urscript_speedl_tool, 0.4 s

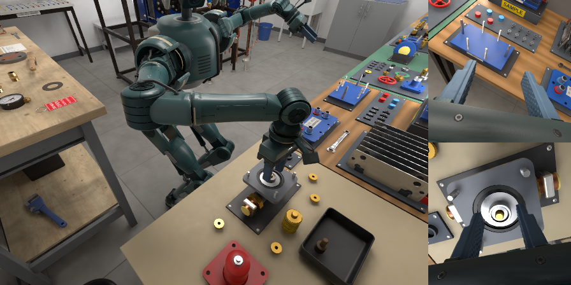R 164 453 385, 1 100 1, -77 1 -64, 43. L 458 307 1065, 76 55 -35, -42 1 -91, 60. Base. Camera 1354, 1 67 74, 100 -1 0

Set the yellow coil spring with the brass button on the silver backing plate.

speedl(in_tool([0.183, 0.038, -0.014, -0.01, 0.01, 0.61]), a=5) # right
rq_move(122) # right
speedl(in_tool([0.000, 0.000, 0.000, 0.00, 0.00, 0.00]), a=5) # left
rq_move(115) # left
set_base([0.000, 0.000, 0.000])
